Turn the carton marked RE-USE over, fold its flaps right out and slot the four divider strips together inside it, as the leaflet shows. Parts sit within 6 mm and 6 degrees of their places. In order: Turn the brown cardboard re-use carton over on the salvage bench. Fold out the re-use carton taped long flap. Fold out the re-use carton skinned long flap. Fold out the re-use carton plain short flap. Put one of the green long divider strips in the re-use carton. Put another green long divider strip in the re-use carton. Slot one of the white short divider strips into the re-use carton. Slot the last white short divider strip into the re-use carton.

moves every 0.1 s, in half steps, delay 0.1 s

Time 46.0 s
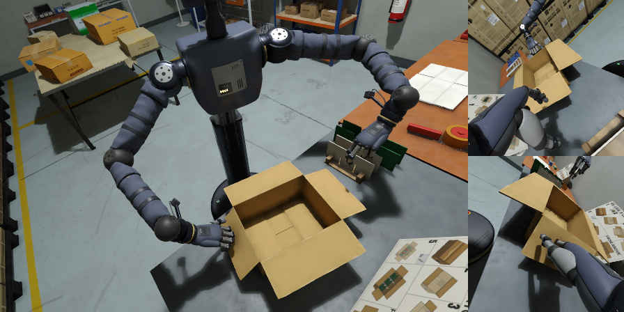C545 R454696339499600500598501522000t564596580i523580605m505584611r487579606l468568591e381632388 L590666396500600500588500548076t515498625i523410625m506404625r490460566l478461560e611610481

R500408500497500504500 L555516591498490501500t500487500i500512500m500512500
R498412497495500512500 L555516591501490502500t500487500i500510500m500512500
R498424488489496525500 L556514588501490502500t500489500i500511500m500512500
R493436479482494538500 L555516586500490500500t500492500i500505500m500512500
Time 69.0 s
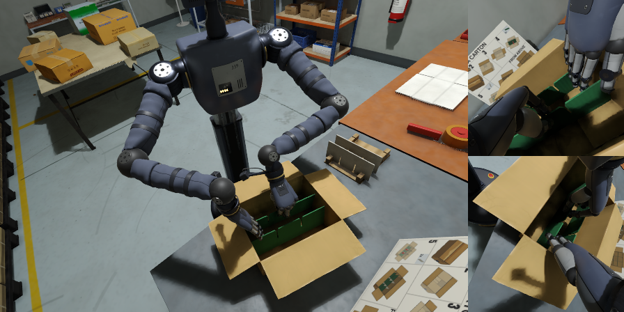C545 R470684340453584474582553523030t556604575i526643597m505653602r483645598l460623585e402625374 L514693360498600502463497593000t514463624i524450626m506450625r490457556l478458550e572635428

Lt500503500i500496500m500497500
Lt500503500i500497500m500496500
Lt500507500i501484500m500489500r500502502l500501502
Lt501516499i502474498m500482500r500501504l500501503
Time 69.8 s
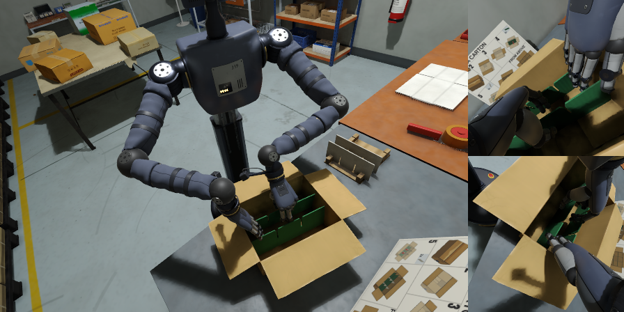C545 R470684340453584474582553523030t556604575i526643597m505653602r483645598l460623585e402625374 L513693360498600502463497593036t515480624i523428625m506429625r490460562l478460555e572635428

hold
L501492502r500500502
L501482502l500500502
L501462502r500500501
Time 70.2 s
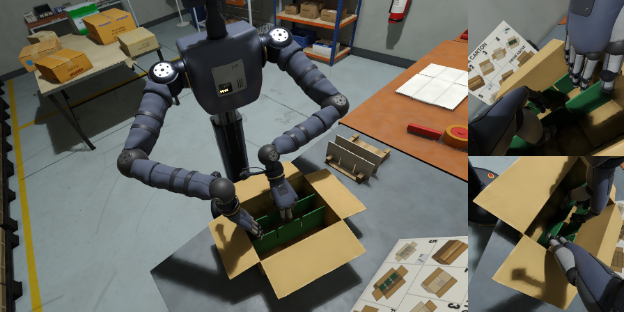C545 R470684340453584474582553523030t556604575i526643597m505653602r483645598l460623585e402625374 L514692360498600502463497593034t515478625i523428625m506429625r490460565l478460557e572634428

L502440499
L513428507499502498500l501500501
L527424519499506498500l501501501e539460508
L547436535499512498500e560458529
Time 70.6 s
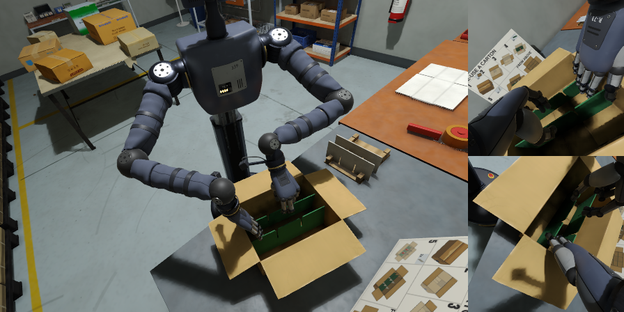C545 R470685339453584474582553523030t556604575i526643597m505653602r483645598l460623585e402625374 L516678361499600502464498593034t515478625i524428625m506429625r490460566l478460559e575630427

L565458551500520496500
L577480560498526492500i500501501
L579496563498532492500
L576506563500536491500
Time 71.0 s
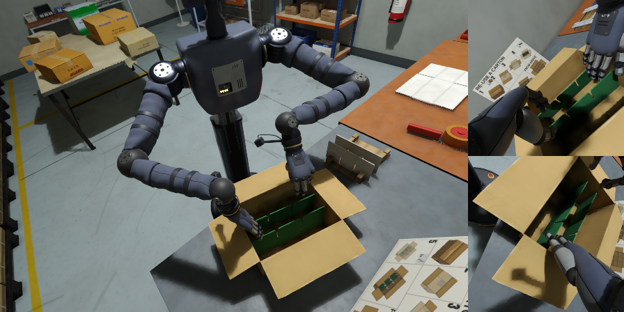C545 R470684340453584474582553523030t556604575i526643597m505653602r483645598l460623585e402625374 L531670372503600499480501598034t515478625i524428625m506429625r490460566l479461560e591623438

L575506561499538489500e569466606
L578506562497536490500e558460612
L578506562498536492500
L578506562498536492500
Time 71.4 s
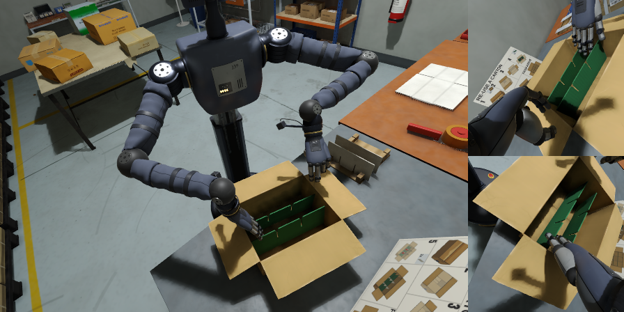C545 R470684339453584474582553523030t556604575i526643597m505653602r483645598l460623585e402624374 L548672386510599496508503600034t515478625i523429626m506429625r490460566l479461560e606616462

L578506562497536490500
L578506562497536490500
L578506562498536492500
L577506560498536492500
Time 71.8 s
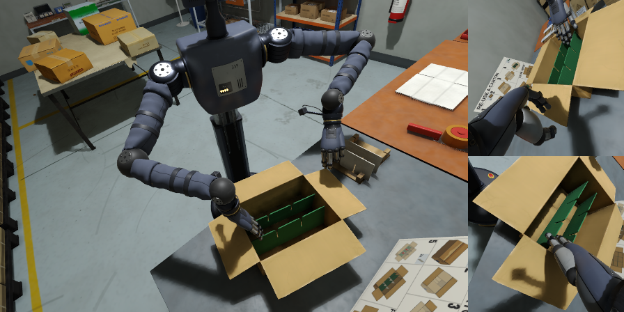C545 R470685340453584474582553523030t556604575i526643597m505653602r483645598l460623585e402624374 L566673400515598490536504593034t515478625i523429626m506429625r490460566l479461560e612607488

L573506557498536492500
L572506556497534490500
L569506553497532490500
L566508552500530491500
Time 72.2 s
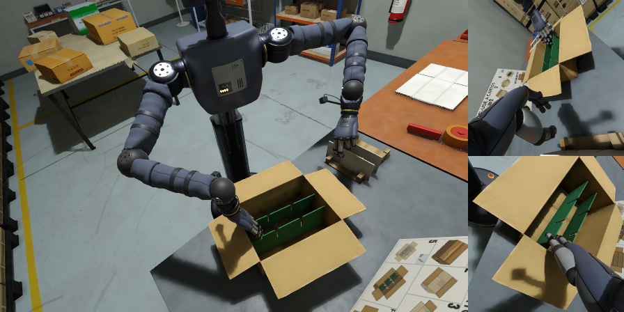C545 R470684340453584474582553523030t556604575i526643597m505653602r483645598l460623585e402624374 L583674412518597483559503581034t515478625i523429626m506429625r490460566l479461560e610600508

L565514551499528494500
L561522548497524495500
L558530546499520494500
L553532541500516496500
